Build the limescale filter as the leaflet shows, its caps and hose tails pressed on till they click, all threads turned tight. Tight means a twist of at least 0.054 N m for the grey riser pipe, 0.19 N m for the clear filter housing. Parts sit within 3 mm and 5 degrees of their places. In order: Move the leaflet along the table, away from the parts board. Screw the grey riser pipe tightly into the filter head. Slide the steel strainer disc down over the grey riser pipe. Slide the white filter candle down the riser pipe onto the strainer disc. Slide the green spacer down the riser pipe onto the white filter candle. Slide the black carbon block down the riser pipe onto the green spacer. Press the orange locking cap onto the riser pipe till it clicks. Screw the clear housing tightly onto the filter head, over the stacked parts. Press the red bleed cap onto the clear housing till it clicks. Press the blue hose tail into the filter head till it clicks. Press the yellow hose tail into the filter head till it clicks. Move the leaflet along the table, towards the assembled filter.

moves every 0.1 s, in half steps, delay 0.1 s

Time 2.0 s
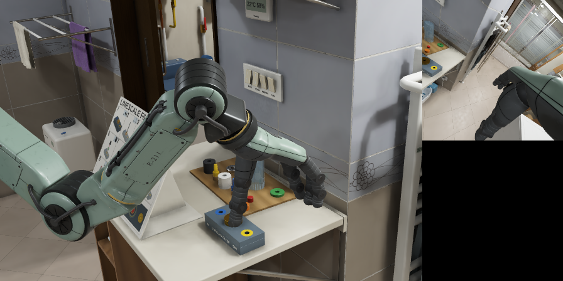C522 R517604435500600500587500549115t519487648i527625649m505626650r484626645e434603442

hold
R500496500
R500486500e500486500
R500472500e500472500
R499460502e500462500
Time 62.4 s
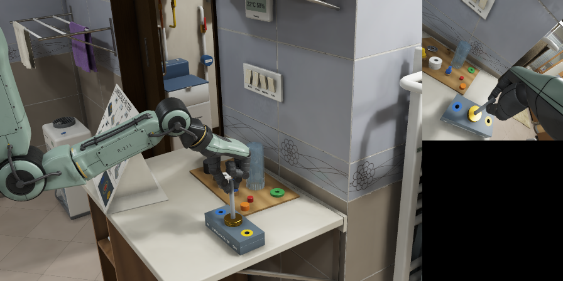C522 R503646532508600504591492541000t517542648i522567650m508553577r487550568e391610494

R501500503498556499500
R501500503498556499500
R502498504498556499500
R502498504500560500500
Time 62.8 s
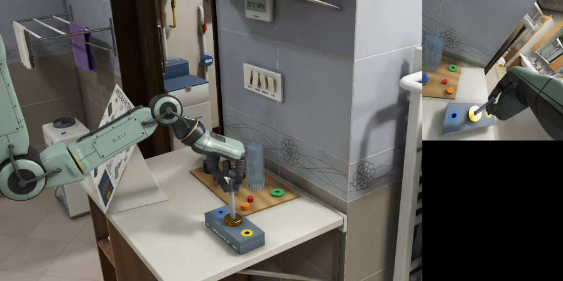C522 R503646531509600500600491501000t518542648i522567650m508554576r487551567e390610494

R502500504500564500500
R502500504497566501500
R502500504497574501500t507516495i502486495
R504500505500582500500
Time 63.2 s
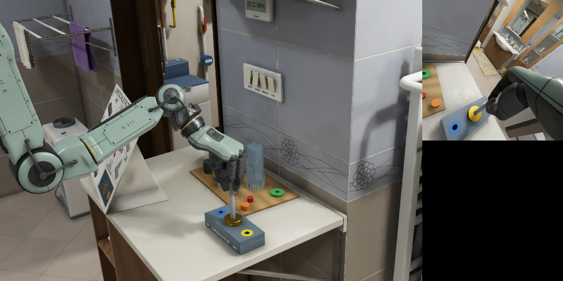C522 R502646531508600496586491450000t518542648i522567650m508554576r487551567e397609499

R504500505499588502500
R504500505499590502500
R505498503497574501500
R505498503497540501500
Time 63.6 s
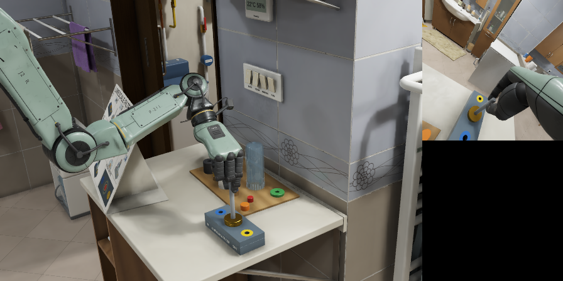C522 R502646532505600493545491411000t518542648i522567650m508554576r487551567e413605512

R503498502499512502500
Rt509516495
R504498501
Rt504509497i501492497
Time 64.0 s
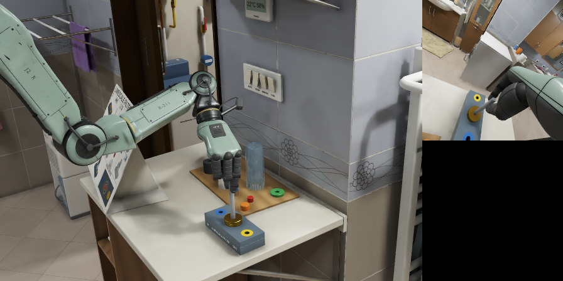C522 R502646532503600491529491405000t519542648i522567650m508554576r487551567e418602515

R506498502500498500500t499501500i500499500
Rt499500500i500501500
R503498502500496500500t500499500
R502500501500478500500i500501500
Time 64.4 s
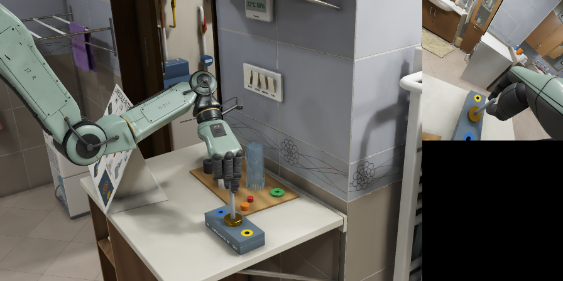C522 R502645532503600491530491405002t516541649i522569651m508554576r487551567e418602515

R500502500500442500500t501499500
R498500499500418500500t501496500i499504500
R497498498500412500500t502494500i499507500m500498504r500498505
R497500498501414498500t502496500m500499504r500497508
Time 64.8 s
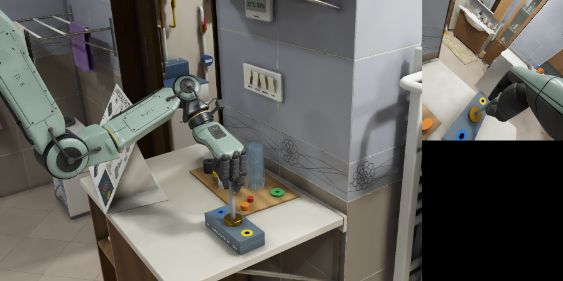C522 R503646532506600493569491428005t518538649i522571650m508554576r487551567e408606508

R498500499501424498500t501499500m500499509r500497508
R500500500501430498500t501501500m500501506r500499507
R500500500501434498500m500500504
R498500499501438498500t500501500m499500503r500501503
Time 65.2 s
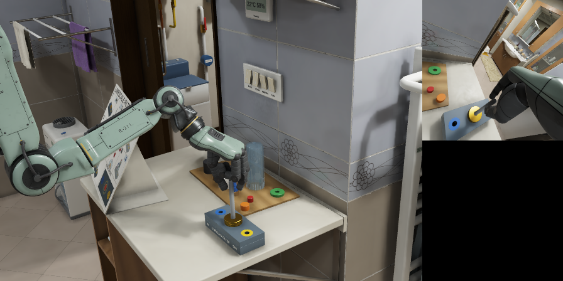C522 R503645532508600497597491476010t519536649i521576651m508553585r487548577e395610497

R499500497503442499500m499500503
R501502498502444501500r500500501
R503500499500446500500m500500503
R500500500501446498500
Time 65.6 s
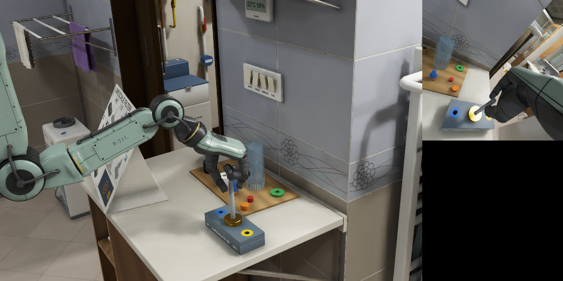C522 R502645532509600501599491515009t519536649i521576651m508553587r487549579e390610494

R500500500503446499500
R501500498502446501500
R501500498500442500500
R501502498500438500500
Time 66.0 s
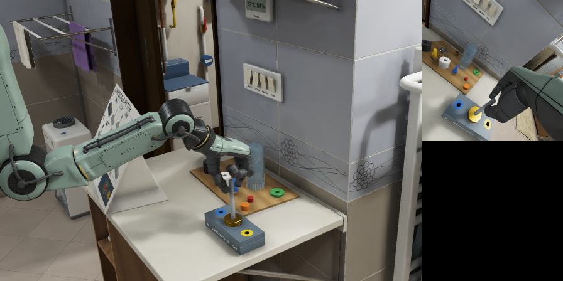C522 R503645532508600505584491553009t519536649i521576651m508552590r487548580e393610494

R503500499501436503500
R502500501501432503500
R502500501499424502500
R501500498499416502500
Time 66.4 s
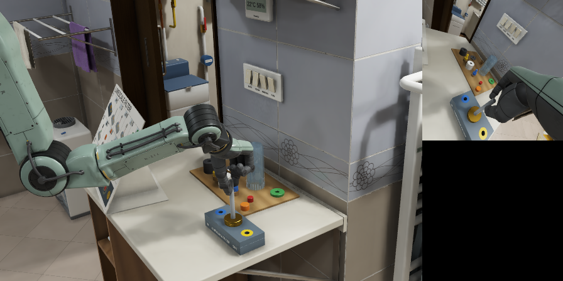C522 R503646532504600508543491590009t519536649i521576651m508552590r487548580e405608493

R503500499501410503500
R503500499501410503500
R502498501499440502500
R499498502499476502500
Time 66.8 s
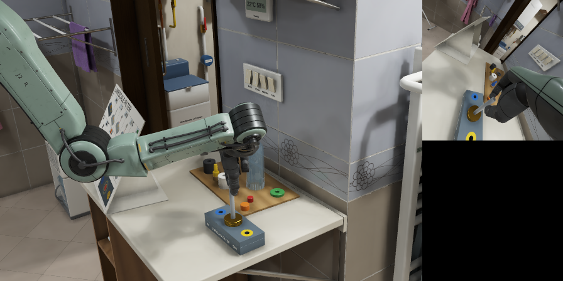C522 R503645532499600510481490598009t519536649i521576651m508552590r487548580e427602494

hold
hold
hold
hold
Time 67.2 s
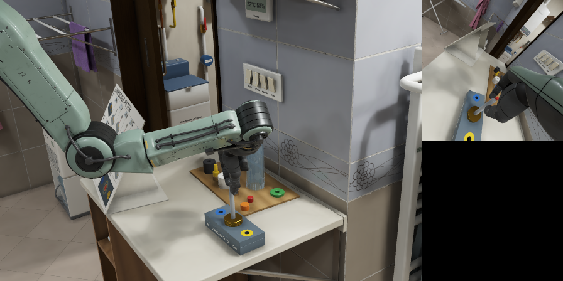C522 R502645532498600509476491597009t519536649i521576651m508552590r487548580e431600494

R503502499500502500500t500503500i500495500
Rt500505500i500494500
R497500501500504500500i500493500
Rt500504500i501493500
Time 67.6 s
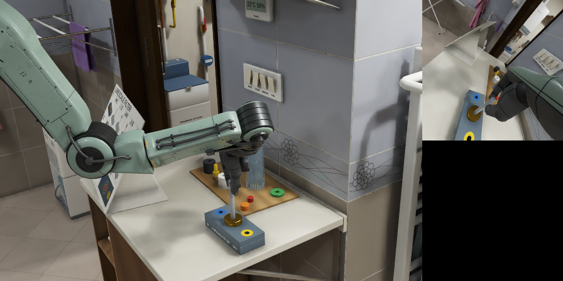C522 R503646532498600509477491597005t519539649i521572651m508552590r487548580e431600494

R500500500500502500500t500502500i501493500
R500500500499502502500t501501499i501496499
R500500500499504502500t501507498i501492497m500500499r500500499
R500500500500510500500t501513496i502487494m500500496r500500496
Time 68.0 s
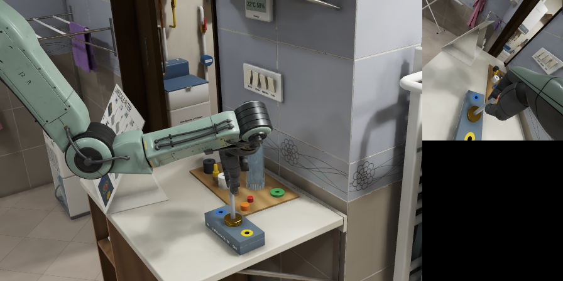C522 R503645532498600509479491597001t519540649i522568652m508552590r487548580e430600494

R498500499500540500500t502517495i503483493
R498500499500572500500i503484494m500500496r500500496
R498498499499584497500m500500496r500500497
R498498499499586497500m500500496r500500497
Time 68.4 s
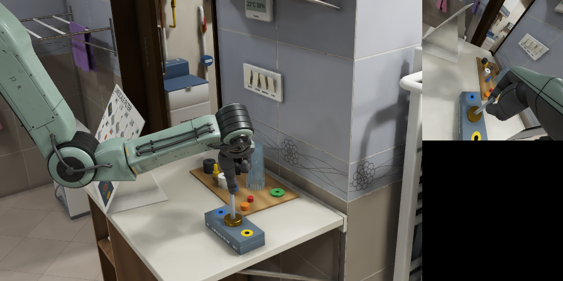C522 R503646532500600509509491599000t518542648i522566650m508553586r487548576e421604493

R499500502501580498500m500500496r500501497
R499500502501572498500
R499498502499568497500t505515495m500500496r500501497
R499498502499562497500
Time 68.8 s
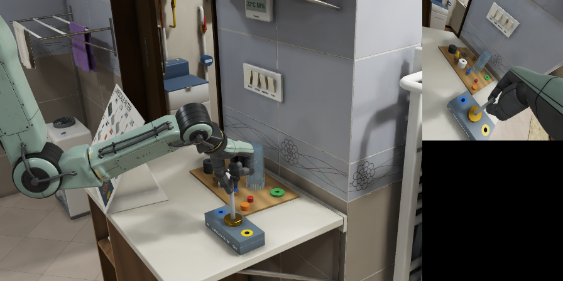C522 R503646532505600507568491573000t517542648i522566650m508553580r487549572e401609494

R499500502498558499500m500500497r500501497
R499500502498556499500t505516495m500501498
R501498503499554497500
R501498503501554498500m500501499r500501499
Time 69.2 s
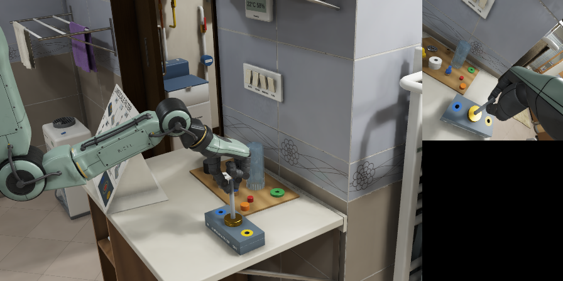C522 R503646532508600504591492541000t518542648i522566650m508553577r487550569e391610494

R501498503500556500500
R501498503498556499500
R501498506498556499500t506516495
R501498506498560499500
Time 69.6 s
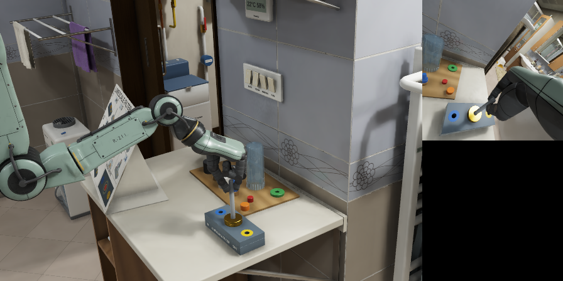C522 R503646531509600500600491496000t517542648i522566650m508554576r487551568e390610494

R502498504498564499500
R502498504499566502500
R504500505499572502500
R504500505499580502500
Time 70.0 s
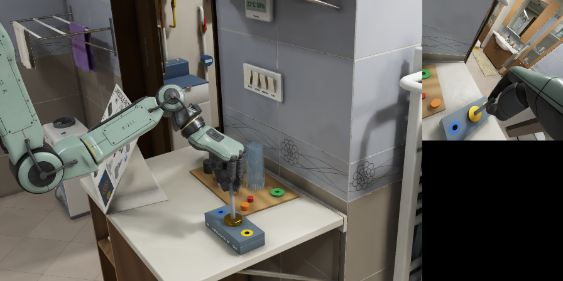C522 R502646531508600496586491449000t518542648i522566650m508554576r487551568e397609499

R504498505499588502500t508516495
R504498505497592501500
R504498505497574501500
R505498503499538502500
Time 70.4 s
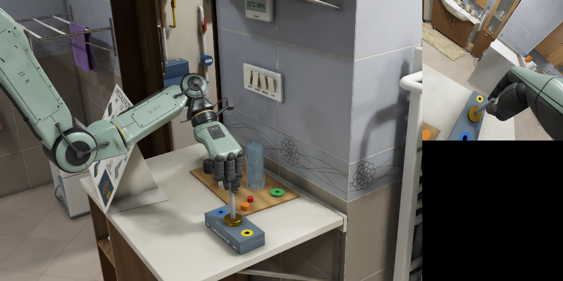C522 R502646531504600492538491408000t518542648i522566650m508554576r487551568e413605512

hold
hold
R505498503
Rt504509498i501492497
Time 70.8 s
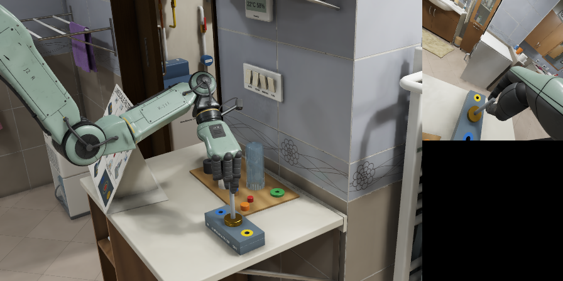C522 R502646531503600491529491405000t518542648i522566650m508554576r487551568e418602515

Rt500501500i500499500
R505498503500498500500t500499500i500501500
R503498502500496500500
R502500501499478502500t501499500
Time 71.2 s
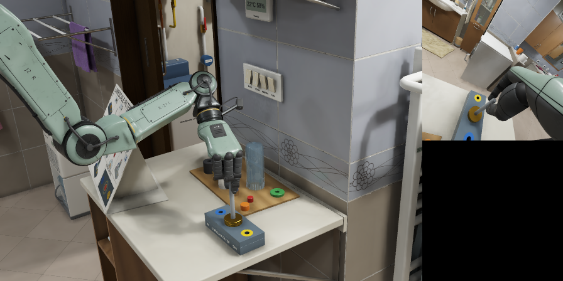C522 R502646532503600491530491405002t517540649i522568651m508554576r487551568e418602515

R502500501499442502500t501499500i500501500
R498500499500416500500t501496500i500504500
R495500497501412498500t501494500i499508500m500498504r500498505
R495500497501416498500t501496500m500499504r500497508
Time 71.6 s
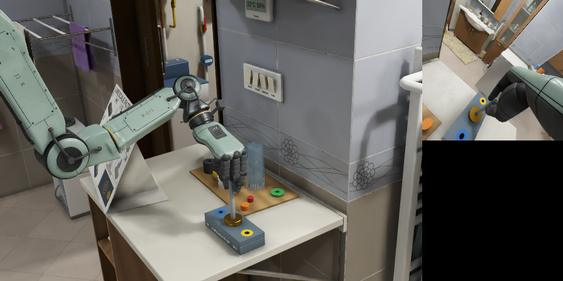C522 R503646532505600493569491428006t518538648i522570651m508554576r487551568e409606508

R498500499501422498500t501499500m500499509r500497508
R500500500501430498500t501502500m500501506r500499506
R500500500501434498500m500500504r500500504
R500500500501438498500m500500503
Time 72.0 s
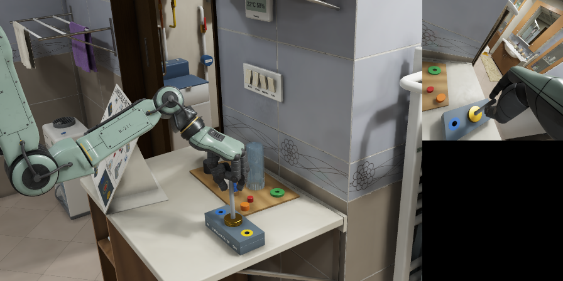C522 R503646532508600497597491476010t519536648i521576651m508553585r487548577e395610497

R501500498501442498500m500500503r500500502
R499502497502444501500
R500500500502446501500m500500502
R502500501500446500500m500500502
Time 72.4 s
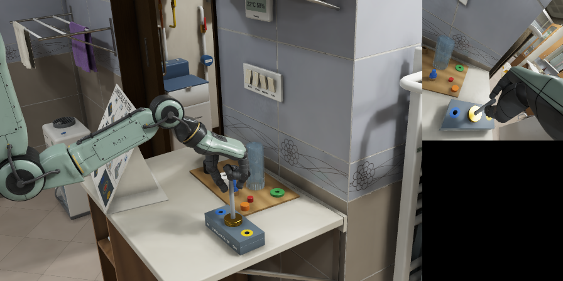C522 R503646532509600501599491515009t519537648i521576651m508553588r487548580e390610494

R501502498500444500500
R501500498502446501500m500500501
R501500498502444501500
R500502500502438501500
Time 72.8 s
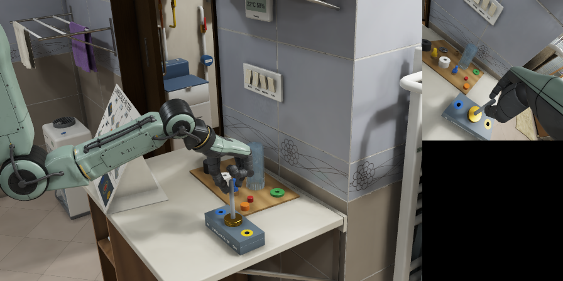C522 R503646532507600505581491557009t519537648i521576651m508553590r487548580e393610494

R501500498502436501500
R503500499500432500500
R503500499499422502500
R502500501499416502500
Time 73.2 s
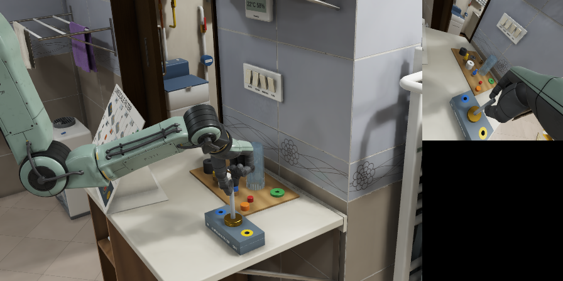C522 R503646532505600508550491586009t519537648i521576651m508553590r487548580e405608493

R503500499501410503500
R502500501501410503500
R502498501499440502500
hold
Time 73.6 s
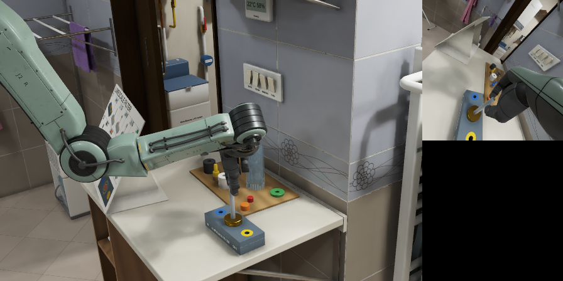C522 R503646532499600510481490598009t519537648i521576651m508553590r487548580e427602494

R496500499499496502500
hold
hold
R503500499499502502500t500501500i500497499
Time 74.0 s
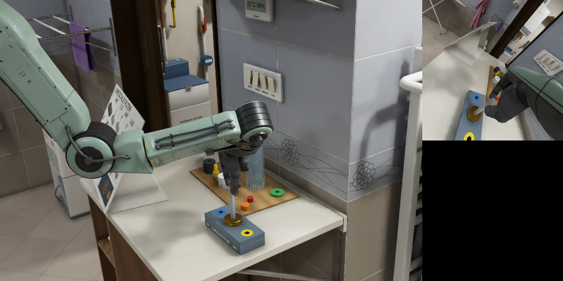C522 R502646532498600509476491597009t519537648i521576651m508553590r487548580e431600494

Rt500504500i500494499
R500500500500504500500t500504500i500494500
Rt500504500
R497500501500502500500t500504500i500496500
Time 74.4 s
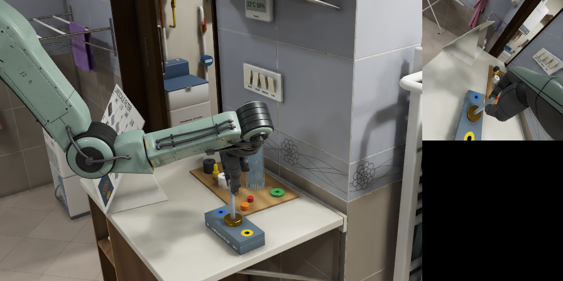C522 R503646532498600509478491597003t519540649i521571650m508553590r487548580e431600494

R500500500500502500500t500504500i501494500
R500502500500504500500t500499500i500496500
R500502500500510500500t501505498i501495498m500500499r500500499
R500502500500540500500t501510497i502490496m500500496r500500497
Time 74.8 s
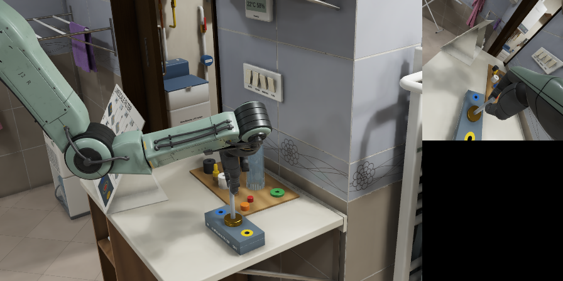C522 R503646532498600509481491598001t519541649i521568651m508553590r487548580e430600494

R498500499500572500500t502516495i503486494r500500496
R496500499500584500500t502516495m500500496r500500496
R497500501498586499500i502486495m500500496r500500496
R497498501499580497500m500500496r500500497
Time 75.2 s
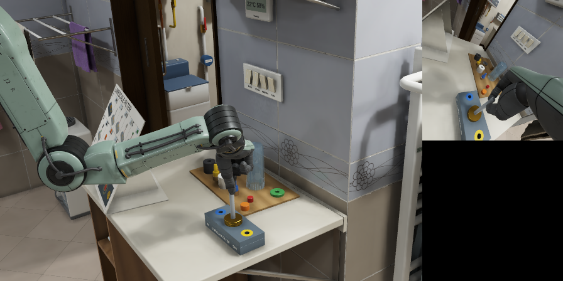C522 R503646532502600508532491594000t518543648i523567650m508553585r487548575e415606493

R499498502501572498500t504515495m500500496r500501497
R499500502501568498500m500500496r500501497
R499500502499564497500
R498498503499558497500t505516495m500500497r500501497
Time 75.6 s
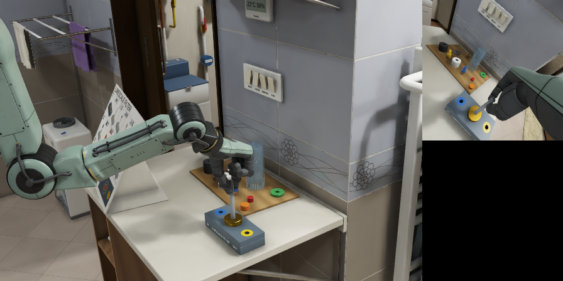C522 R503646532506600506572492568000t518542648i522567650m508553580r487549572e398610494

R499498504498556499500m500501497
R501500503498556499500
R501500503499556497500m500501498r500502498
R499498504501554498500
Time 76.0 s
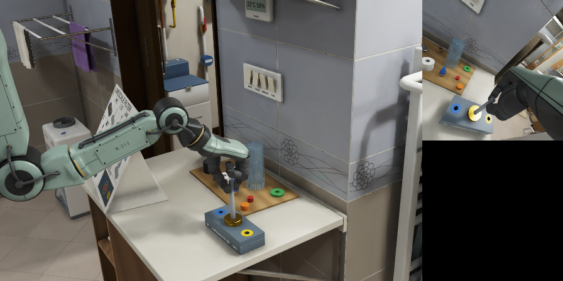C522 R503646531508600503594492532000t518542648i522567650m508554577r487550569e390610493

R501498506500554500500
R502500504498556499500
R501498506498560499500
R501498506500562500500
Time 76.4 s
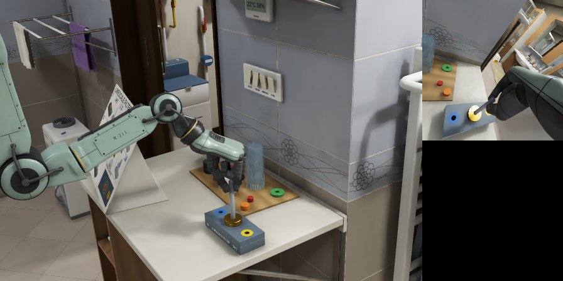C522 R502646531509600499599491491000t518542648i522567650m508554576r487552567e391610495

R504500505500564500500
R504500505497572501500t506516496
R504500505497580501500
R506500506499586502500
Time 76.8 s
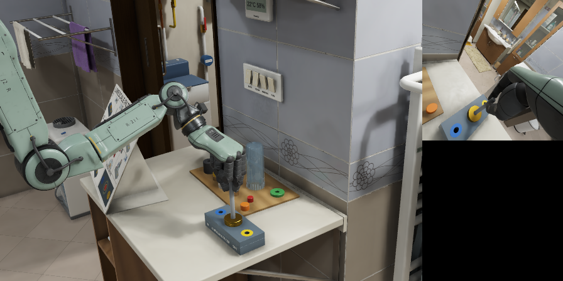C522 R502646531507600495578491438000t518542648i522567650m508554576r487552567e400609501

R506500506499590502500
R505500503499578502500t507516495
R505498503499544502500
hold
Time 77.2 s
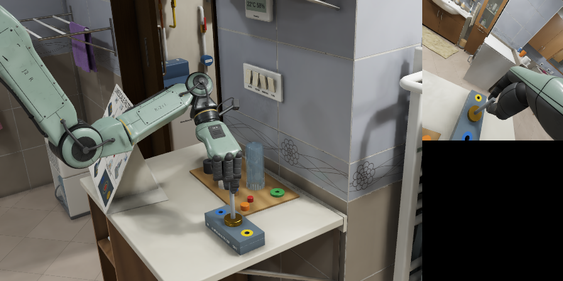C522 R502646532503600492531491405000t517543649i522567650m508554576r487552567e416603514

hold
Rt507513496i502488496
R506500502500498500500t503506498i501495498
R506500502500496500500t499500500i500501500
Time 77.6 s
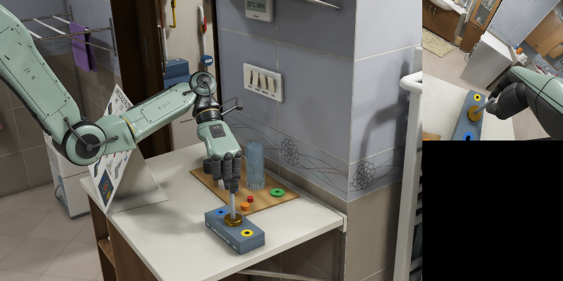C522 R502646532502600491529491405000t518543649i522567650m508554576r487552567e418602515

R506500502500490500500
R504500501500458500500t501499500
R502500501500424500500i500501500
R497500498500412500500t501498500i499502500
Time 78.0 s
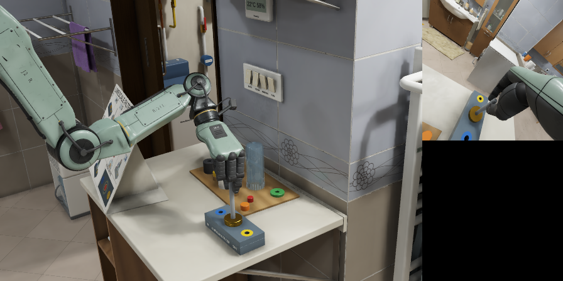C522 R503646532504600492550491414002t517540649i522569650m508554576r487552567e415604513

R495498497501412498500t501495500i499506500m500500502r500499502
R498498496501418498500t502494500i499506500m500499506r500497507
R500500500501428498500t502497500m500496507r500497508
R502502501501432498500t501500500m500500506r500498508
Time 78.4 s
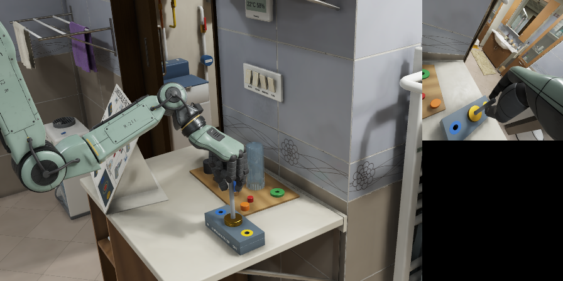C522 R502646532507600496591492459009t519535649i521574650m508553580r487549572e398609500

R500502500501436498500m500501505r500500506
R498500499501440498500m500501505r500500504
R498498499501444498500m500500503
R501500498501446498500m500500503
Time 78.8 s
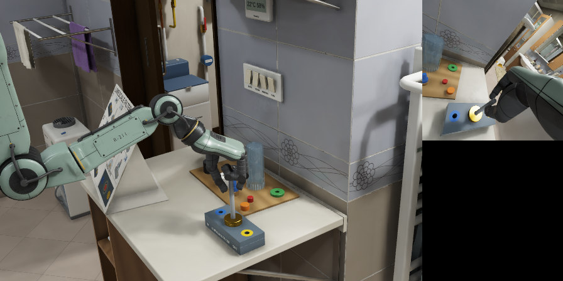C522 R503646532509600500600491500009t519536649i521576650m508553586r487549579e390610494

R503500499500446500500
R501502498500444500500m500500502
R501500498502444501500
R501500498502444501500
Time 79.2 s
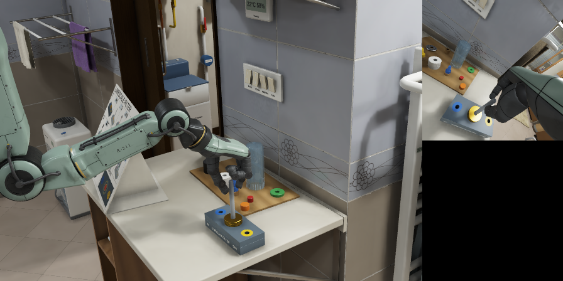C522 R503646532508600504589491545009t519536649i521576650m508553589r487548579e391610493

R500500500502442501500
R502500501500438500500
R503500499500434500500
R503500499501426503500
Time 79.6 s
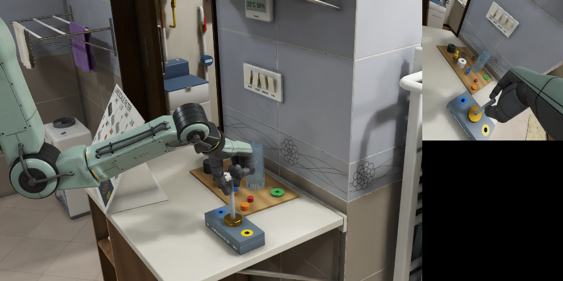C522 R503646532506600507560491580009t519536649i521576650m508553589r487548579e400609494

R501500498501418503500
R503500499499412502500
R503500499499408502500
R502498501499426502500
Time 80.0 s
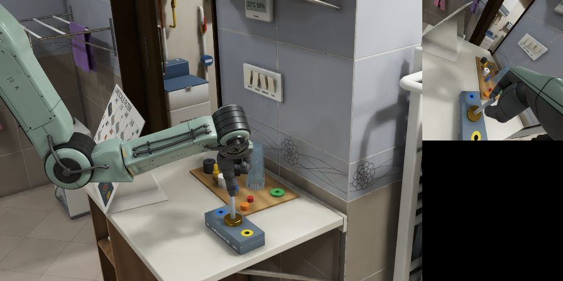C522 R503646532501600509501491600009t519536649i521576650m508553589r487548579e419605493

R499498502501464503500
hold
hold
hold
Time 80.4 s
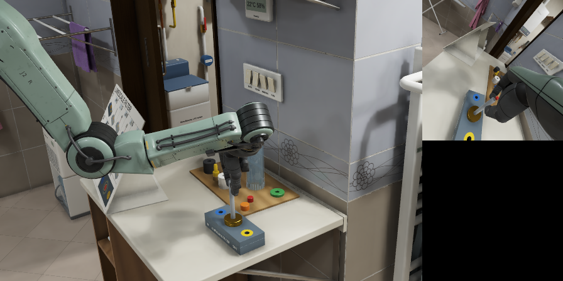C522 R503646532498600510477490597009t519536649i521576650m508553589r487548579e431600494

hold
Rt500502500i500497500
R502500501498502499500t500506500i500494500
R500500500
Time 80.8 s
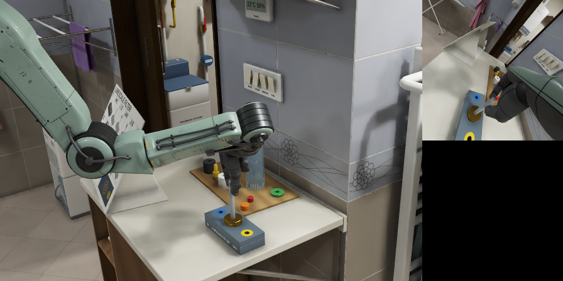C522 R503646532498600509477490597007t519537649i521574650m508553589r487548579e431600494

R498500499500502500500t500505500i501494500
R500500500500504500500t500505500i501494500
Rt501501500i501497500
R500500500499502502500t501506498i501493497m500500499r500500499
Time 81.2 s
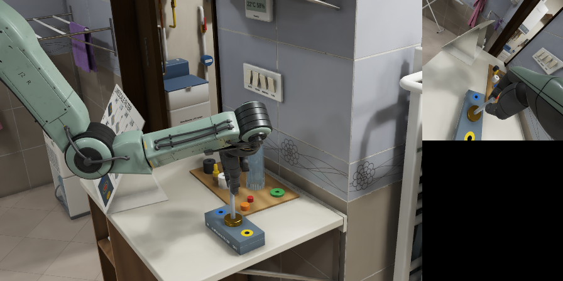C522 R503646532498600509479491597000t519542649i522569651m508553589r487548579e430600494

R498502499500510500500t502512496i502488495m500500496r500500496
R498502499500540500500t502517494i503484493
R498500499500572500500m500500496r500500496
R497500501500586500500m500500496r500500497
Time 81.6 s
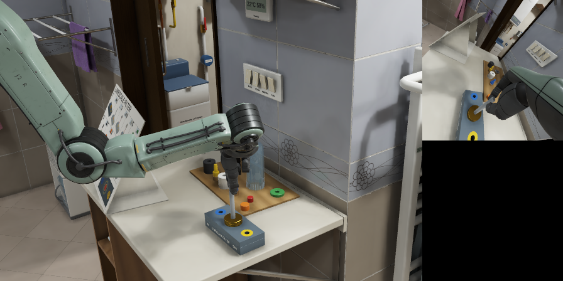C522 R503646532499600509500491600000t518543648i523567650m508553586r487548576e426602494

R497498501501588498500m500500496r500500497
R497498501501580498500t505515495i501485495m500500496r500501497
R499498502499570497500
R499498502499566497500m500500496r500501497
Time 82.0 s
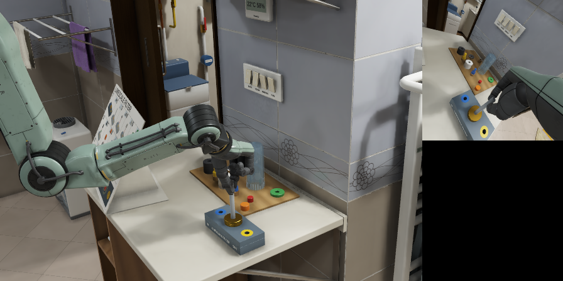C522 R503646532504600507558492581000t517543648i522567650m508553581r487549572e405608494

R499498502499552497500
R499498502501526498500t506516495m500501497r500501497
hold
hold
